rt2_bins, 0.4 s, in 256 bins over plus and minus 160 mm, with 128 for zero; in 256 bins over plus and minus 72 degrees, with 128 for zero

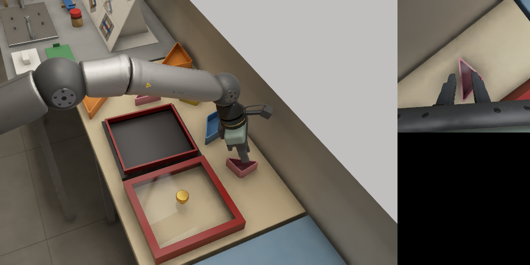R 812 -98 64, 29 -19 -94, -54 -84 0, 26. Camera 360 -664 853, 33 62 -71, 90 -43 5

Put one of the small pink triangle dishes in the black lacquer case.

0 128 131 126 128 128 128 196
